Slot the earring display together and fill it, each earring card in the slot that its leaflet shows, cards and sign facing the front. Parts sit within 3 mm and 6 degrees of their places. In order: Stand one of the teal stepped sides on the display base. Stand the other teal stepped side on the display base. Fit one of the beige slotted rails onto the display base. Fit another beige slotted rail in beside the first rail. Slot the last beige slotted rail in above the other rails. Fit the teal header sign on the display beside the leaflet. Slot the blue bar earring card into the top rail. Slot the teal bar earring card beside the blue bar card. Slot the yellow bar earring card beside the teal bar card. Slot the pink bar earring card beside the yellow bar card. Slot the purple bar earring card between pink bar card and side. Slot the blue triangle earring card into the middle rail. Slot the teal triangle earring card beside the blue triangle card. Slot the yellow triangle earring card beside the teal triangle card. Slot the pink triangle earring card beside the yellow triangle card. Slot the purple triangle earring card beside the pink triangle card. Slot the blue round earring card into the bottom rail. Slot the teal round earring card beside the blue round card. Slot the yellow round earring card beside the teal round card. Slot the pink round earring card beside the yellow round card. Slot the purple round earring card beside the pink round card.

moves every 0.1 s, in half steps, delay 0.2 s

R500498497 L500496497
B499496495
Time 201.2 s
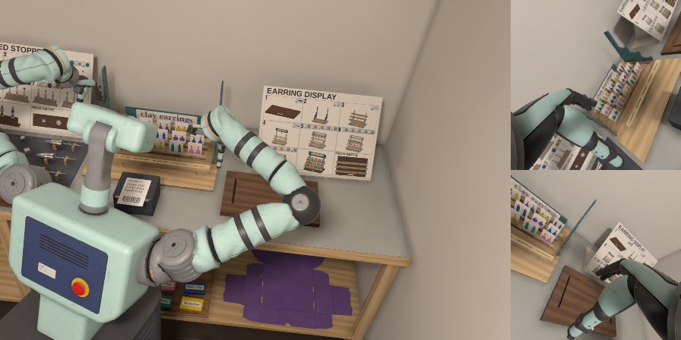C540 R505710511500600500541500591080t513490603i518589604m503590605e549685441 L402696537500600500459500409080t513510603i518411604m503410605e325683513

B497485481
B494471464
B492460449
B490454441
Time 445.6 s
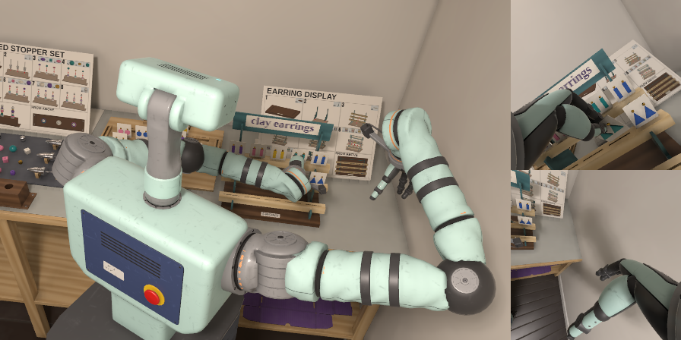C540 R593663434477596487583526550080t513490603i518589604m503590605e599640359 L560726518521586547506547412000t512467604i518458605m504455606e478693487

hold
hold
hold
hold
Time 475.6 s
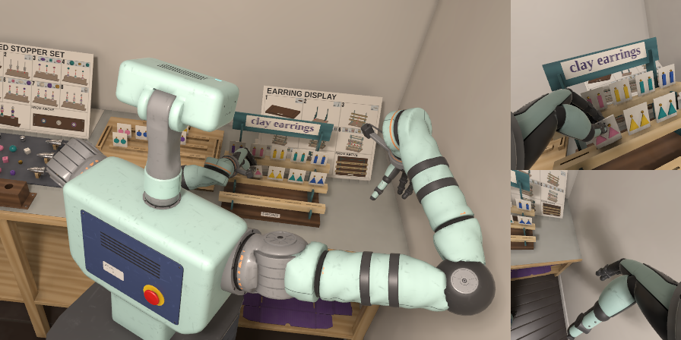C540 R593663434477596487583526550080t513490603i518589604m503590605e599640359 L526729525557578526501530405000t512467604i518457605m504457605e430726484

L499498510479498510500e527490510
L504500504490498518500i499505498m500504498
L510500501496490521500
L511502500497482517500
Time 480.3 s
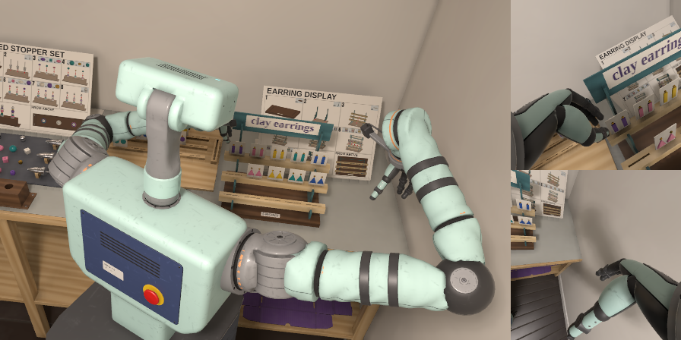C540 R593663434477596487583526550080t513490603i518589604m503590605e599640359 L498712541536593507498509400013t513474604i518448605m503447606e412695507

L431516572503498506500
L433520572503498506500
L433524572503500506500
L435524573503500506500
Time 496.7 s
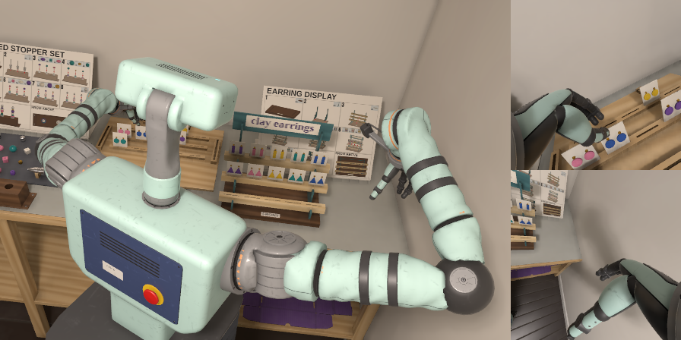C540 R593663434477596487583526550080t513490603i518589604m503590605e599640359 L425745591543590508499510400014t513474604i518447606m504447606e390704493

L500526494
L499514496
hold
hold
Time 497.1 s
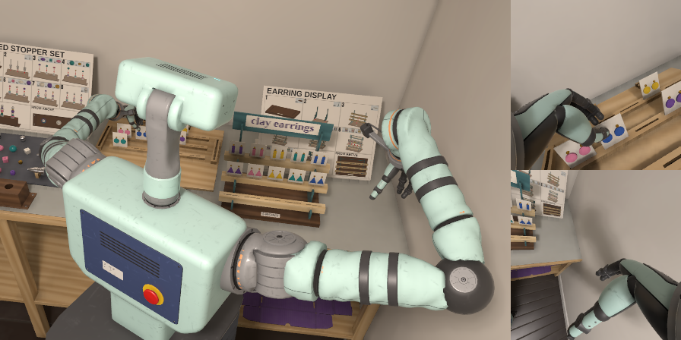C540 R593663434477596487583526550080t513490603i518589604m503590605e599640359 L425751591543590508499510400014t513474604i518447606m504447606e392706492

Lt500498501i500504500m500503500
Lt500496501i500506500m500506500
Lt500495500i500506500
Lt500493500i500507500m500506500
Lt500494499i500506499m500506499
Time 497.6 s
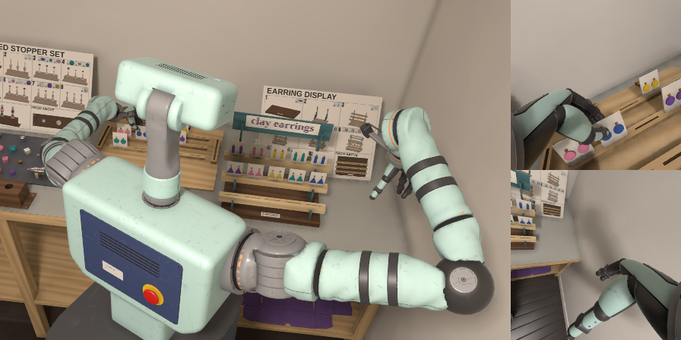C540 R593663434477596487583526550080t513490603i518589604m503590605e599640359 L425751591543590508499510400007t513472605i518451606m504451606e392706492

Lt500494499
Li499505498m500501499
Lt501491497i499506498m500501499
Lt501488495i499508497m500503498
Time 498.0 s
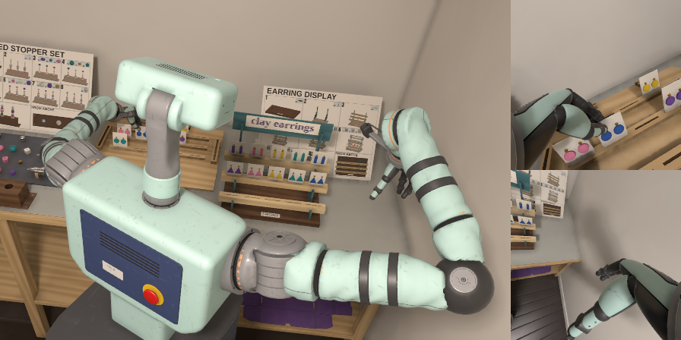C540 R593663434477596487583526550080t513490603i518589604m503590605e599640359 L425751591543590508499510400000t513467605i518456606m504456605e392706492

L500486497
L500474497t501489496i499509497
L500464497
L499456499
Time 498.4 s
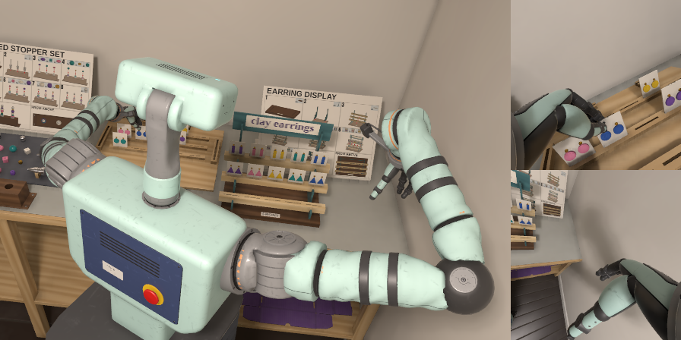C540 R593663434477596487583526550080t513490603i518589604m503590605e599640359 L425750591543590508499510400000t513466604i518456606m503456605e391706492

L499458499
L500464497
L500478497
hold
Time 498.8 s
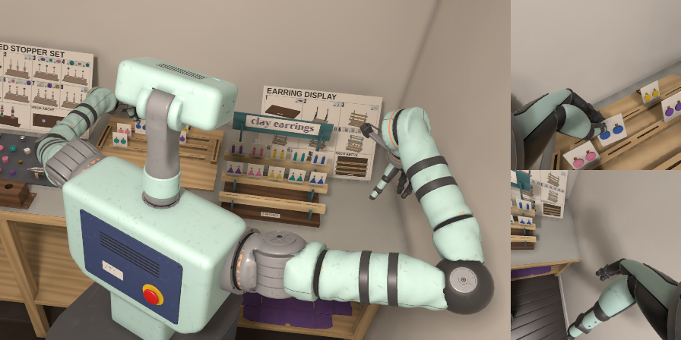C540 R593663434477596487583526550080t513490603i518589604m503590605e599640359 L425741591543590508499510400000t512467605i518458606m503456605e388703492

hold
hold
hold
L507476482
L513454465
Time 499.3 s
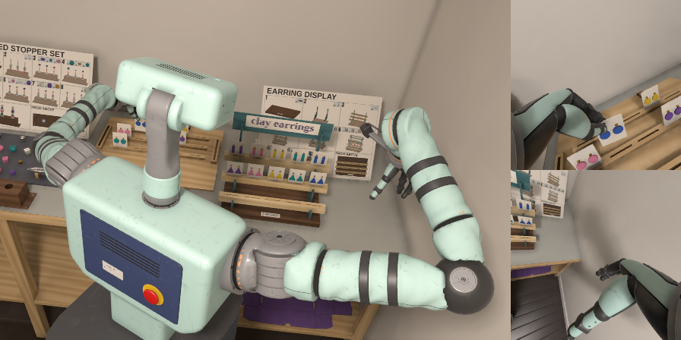C540 R593663434477596487583526550080t513490603i518589604m503590605e599640359 L425740591543590508499510400000t512467605i518458606m503456605e388702492

L523440446503500497500
L535434434504500496500
L545434427506500497500
L555440425507500496500
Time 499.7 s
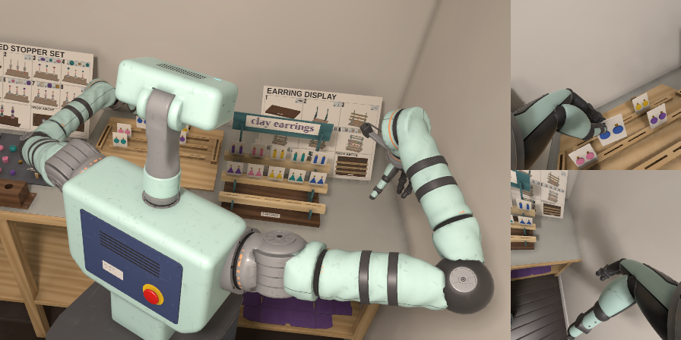C540 R593663434477596486583526550080t513490603i518589604m503590605e599640359 L430729581544589511500512401000t512467605i518458606m503456605e378699486

L562448427506502494500
L567454425506502494500
L571460427506500494500e504518493
L575466428507500496500e517526500
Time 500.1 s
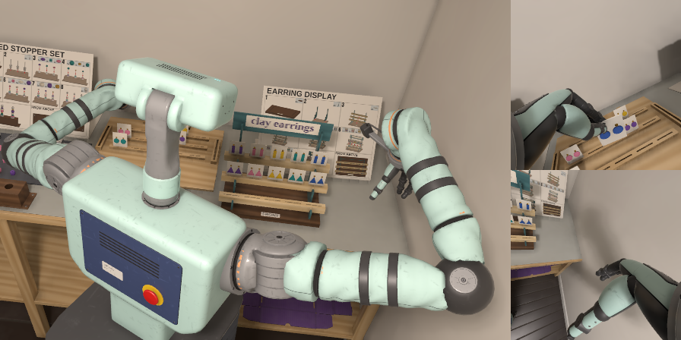C540 R593663434477596486583527550080t513490603i518589604m503590605e599640359 L443717565546587516500518402000t512467605i518458606m503456605e373699482

L578470428507502496500
L581474431506502494500
L582478432506500494500
L582482435507500496500
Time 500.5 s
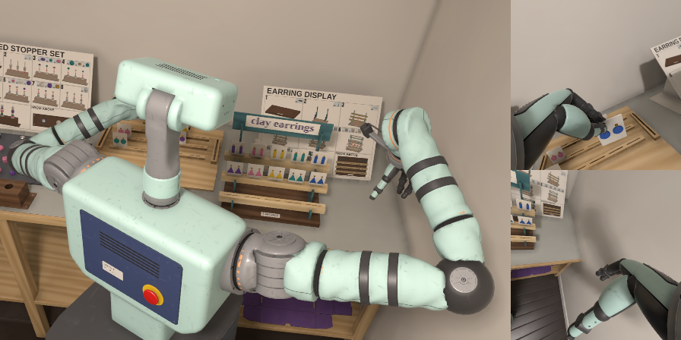C540 R593663434477596487583526550080t513490603i518589604m503590605e599640359 L461711550549585521501523403000t512467605i518458606m503456605e378704483

L584486437507500496500
L586488437507500496500
L588492438507502496500
L586496439507502496500
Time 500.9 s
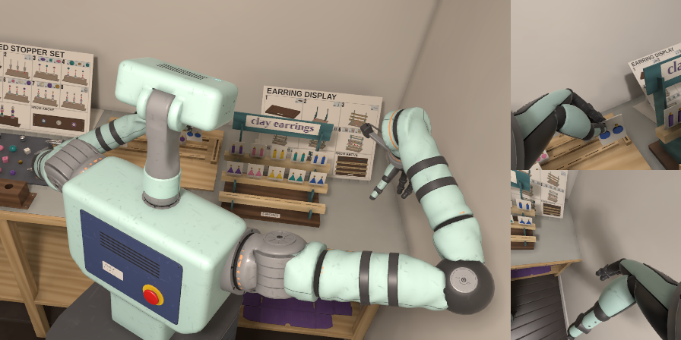C540 R593663434477596486583526550080t513490603i518589604m503590605e599640359 L480708536551582526503529404000t512467605i518458606m503456605e393714487

L588498441507500496500
L589502442507500496500e595534496
L589506445507500496500e589524493
L589508448507500493500e588520489
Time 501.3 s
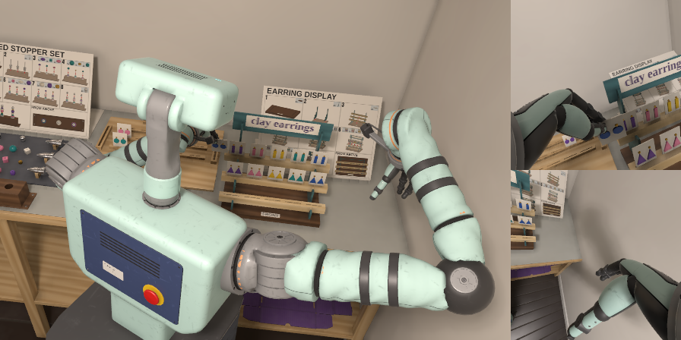C540 R593663434477596486583526550080t513490603i518589604m503590605e599640359 L500708524553579531504534406000t512467605i518458605m503456605e414723487

L591510449507502493500e583514485
L589512451507502496500e582508483
L589516454507500496500e578500485
L589520456507500496500e575496485
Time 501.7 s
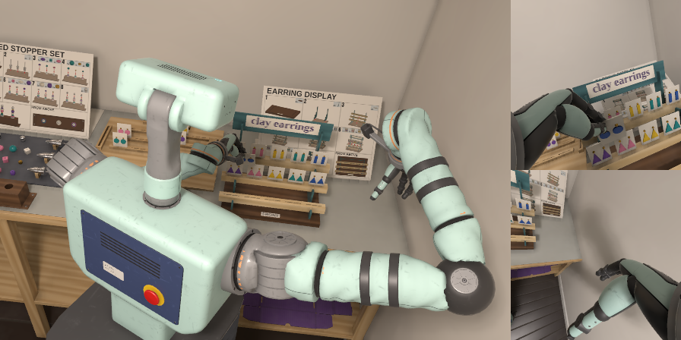C540 R593663434477596487583526550080t513490603i518589604m503590605e599640359 L523712512556575536505540408000t512467605i518458605m503456605e434726484

L591524461507500496500e572492485
L591528463507500493500t503488496i499506498e571488483
L591534469507500493500e568484483
L589540476507502496500e567480482
